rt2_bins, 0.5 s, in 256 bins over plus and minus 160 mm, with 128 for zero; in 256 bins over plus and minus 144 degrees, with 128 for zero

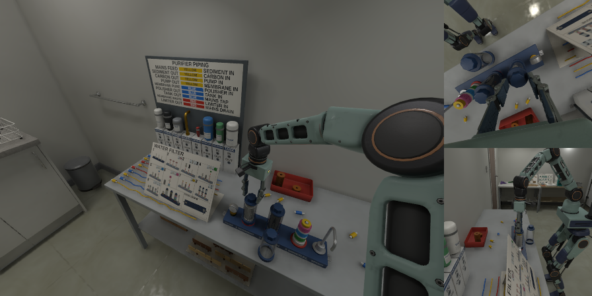R 475 269 204, 0 0 -100, 21 98 0, 51. Base. Camera 0 174 740, 75 37 -55, 44 -90 0

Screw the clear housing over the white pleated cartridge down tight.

0 128 128 125 128 128 167 160 128 128 128
